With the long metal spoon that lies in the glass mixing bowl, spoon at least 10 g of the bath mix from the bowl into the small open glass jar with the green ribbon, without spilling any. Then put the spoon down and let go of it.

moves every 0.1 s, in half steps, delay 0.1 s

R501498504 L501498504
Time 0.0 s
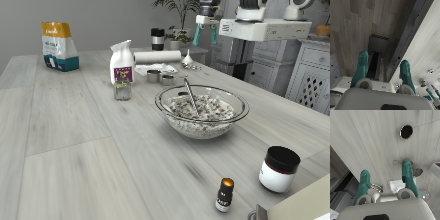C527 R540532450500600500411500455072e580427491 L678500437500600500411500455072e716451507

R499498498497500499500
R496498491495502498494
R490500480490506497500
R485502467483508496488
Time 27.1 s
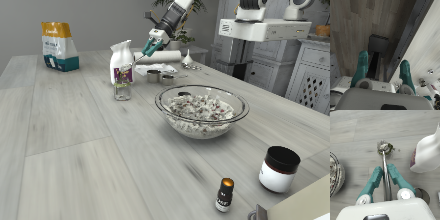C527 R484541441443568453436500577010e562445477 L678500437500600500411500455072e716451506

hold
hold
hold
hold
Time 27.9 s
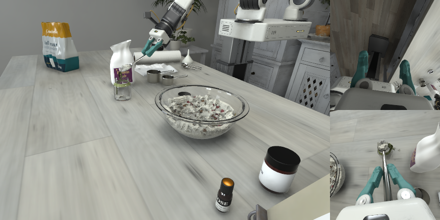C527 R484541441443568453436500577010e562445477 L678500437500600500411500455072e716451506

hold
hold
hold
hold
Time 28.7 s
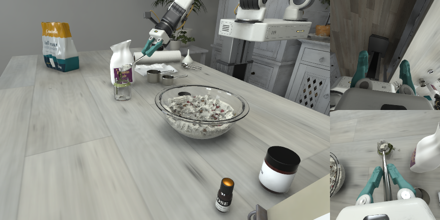C527 R484541441443568453436500577010e562445477 L678500437500600500411500455072e716451506

hold
hold
hold
hold
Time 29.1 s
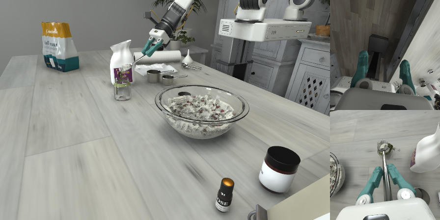C527 R484541441443568453436500577010e562445477 L678500437500600500411500455072e716451506

hold
hold
hold
hold
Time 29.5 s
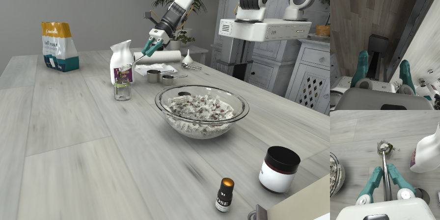C527 R484541441443568453436500577010e562445477 L678500437500600500411500455072e716451506

hold
hold
hold
hold
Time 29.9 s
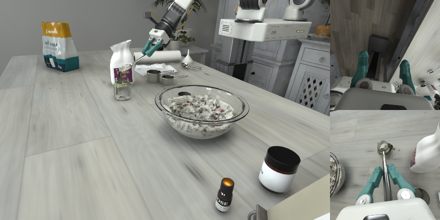C527 R484541441443568453436500577010e562445477 L678500437500600500411500455072e716451506

hold
hold
hold
hold
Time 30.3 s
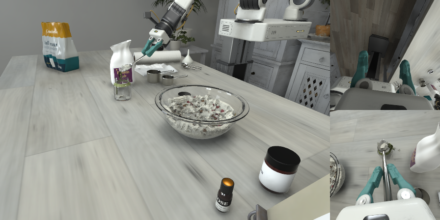C527 R484541441443568453436500577010e562445477 L678500437500600500411500455072e716451506

hold
hold
hold
hold
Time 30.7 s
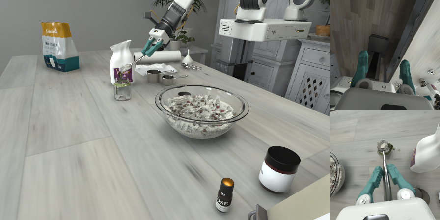C527 R484541441443568453436500577010e562445477 L678500437500600500411500455072e716451506

hold
hold
hold
hold
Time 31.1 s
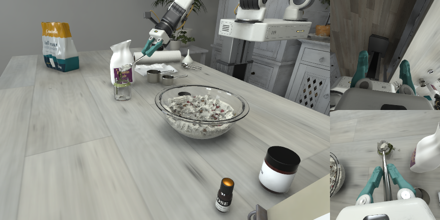C527 R484541441443568453436500577010e562445477 L678500437500600500411500455072e716451506

hold
hold
hold
hold
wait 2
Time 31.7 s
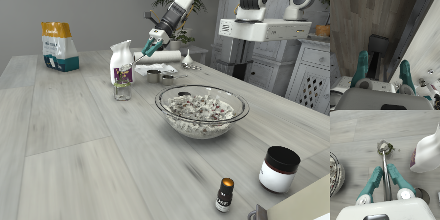C527 R484541441443568453436500577010e562445477 L678500437500600500411500455072e716451506

Re491496515
Re483494528
Re481494533
Re483496528
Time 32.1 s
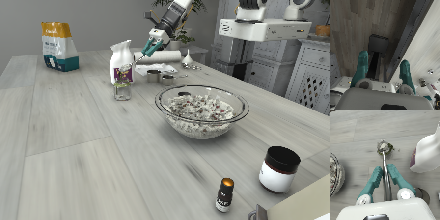C527 R484541441443568454437500577010e561444479 L678500437500600500411500455072e716451506

R501498502503500497500
R500500500507500491500
R499500496511498485500
R495504493514498481500
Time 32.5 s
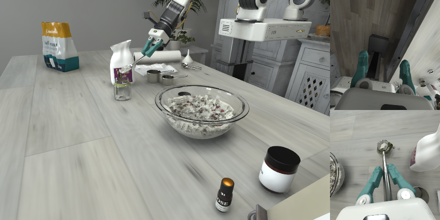C527 R484541441446572456436500577010e558443484 L678500437500600500411500455072e717451506

R491498495516500481500
R485488495515502483500
R482478492514502481500
R486478486516500476500
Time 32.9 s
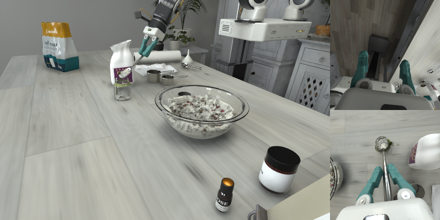C527 R481541439456583466437499578010e548448501 L678500437500600500411500455072e717451506

R487478484517504472500
R488480486511508470500
R490484487505514470500
R491486489500520472500
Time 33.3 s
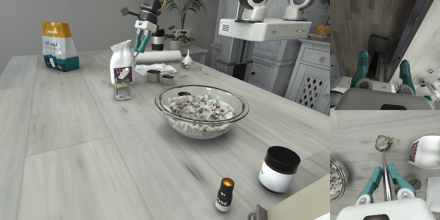C527 R478537436474593476441504580010e541458504 L678500437500600500411500455072e717451506

R492486490496526474500
R493488492492530475500
R493490494488530477500
R494492496488530481500
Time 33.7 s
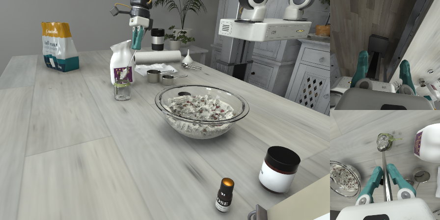C527 R476534433488596476459517590010e539465499 L678500437500600500411500455072e717451507

R495492498488532481500e492528497
R497492497488534481500e491530499
R496494500488534481500e496524500
R496494500487534484500
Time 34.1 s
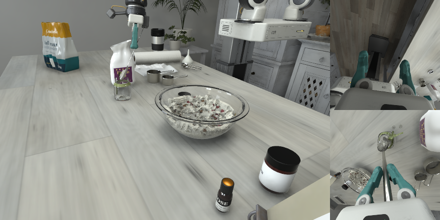C527 R475533432495595470484529594010e537471498 L678500437500600500411500455072e717451507

R497494499487534484500
R497494499487534484500
R500496500488534486500
R500496500486534486500
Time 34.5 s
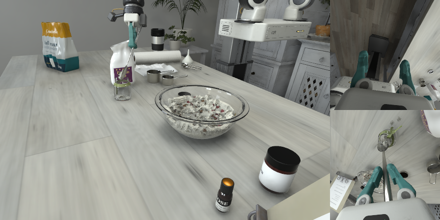C527 R474533431498593462512538592010e537473499 L678500437500600500411500455072e717451507

R503496501484534487500
R501496504484534487500e495502530
R503496503485532489500
R501498502487528490500
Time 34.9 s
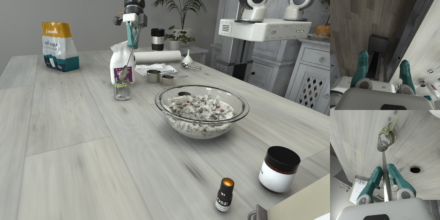C527 R474533431496589454537544582010e536472504 L678500437500600500411500455072e717451507

R501498502490524491500
R501496502493516494500
R501496502495510498500
hold
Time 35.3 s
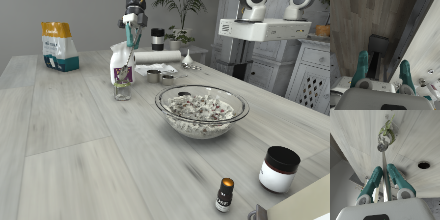C527 R474533431494586449551547572010e536472507 L678500437500600500411500455072e717451507

hold
hold
hold
hold
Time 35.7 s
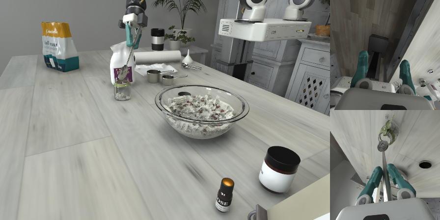C527 R473533431493585448552547571010e536471508 L678500437500600500411500455072e717451507

hold
hold
hold
hold
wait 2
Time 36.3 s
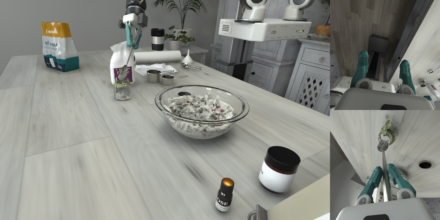C527 R473533431493585448552547571010e536471508 L678500437500600500411500455072e717451507

hold
hold
hold
hold
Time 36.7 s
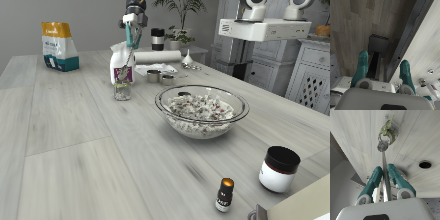C527 R473533431493585448552547571010e536471508 L678500437500600500411500455072e717451507

hold
hold
hold
hold
hold
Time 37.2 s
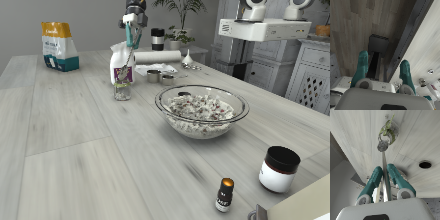C527 R473533431493585448552547571010e536471508 L678500437500600500411500455072e717451507

hold
hold
hold
hold
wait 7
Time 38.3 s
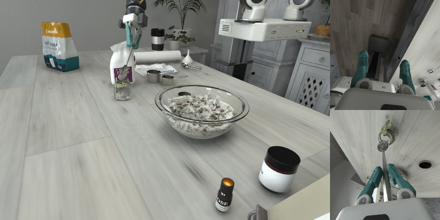C527 R473533431493585448552547571010e536471508 L678500437500600500411500455072e717451507

hold
hold
hold
hold
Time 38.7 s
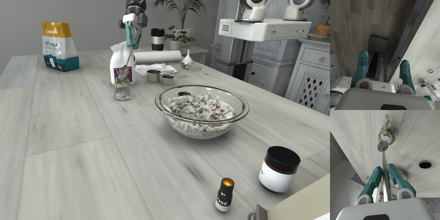C527 R473533431493585448552547571010e536471508 L678500437500600500411500455072e717451507

hold
hold
hold
hold
hold
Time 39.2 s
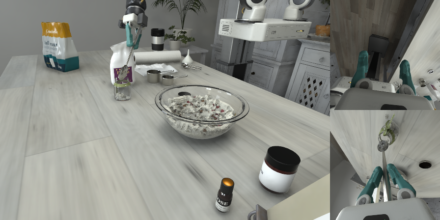C527 R473533431493585448552547571010e536471508 L678500437500600500411500455072e717451507

hold
hold
hold
hold
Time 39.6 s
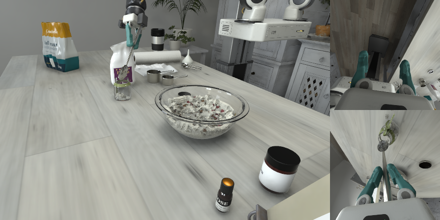C527 R473533431493585448552547571010e536471508 L678500437500600500411500455072e717451507

hold
hold
hold
hold
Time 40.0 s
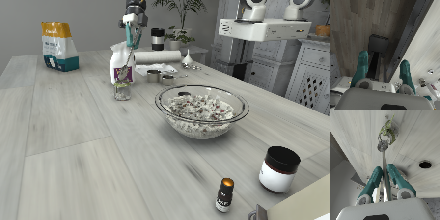C527 R473533431493585448552547571010e536471508 L678500437500600500411500455072e717451507

hold
hold
hold
hold
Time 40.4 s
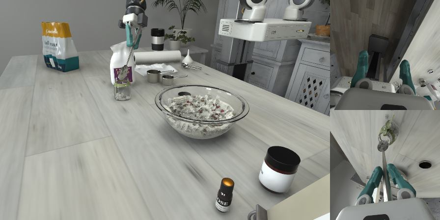C527 R473533431493585448552547571010e536471508 L678500437500600500411500455072e717451507

hold
hold
hold
hold
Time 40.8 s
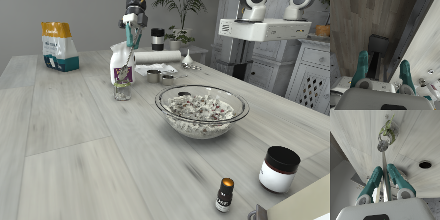C527 R473533431493585448552547571010e536471508 L678500437500600500411500455072e717451507

hold
hold
hold
hold
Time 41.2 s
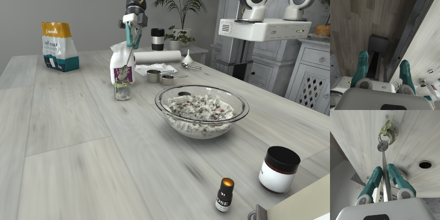C527 R473533431493585448552547571010e536471508 L678500437500600500411500455072e717451507

hold
hold
hold
hold
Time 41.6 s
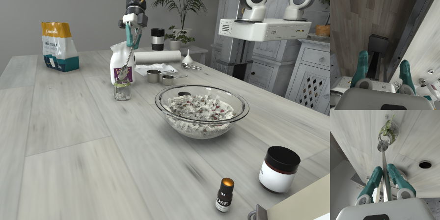C527 R473533431493585448552547571010e536471508 L678500437500600500411500455072e717451507

hold
hold
hold
hold
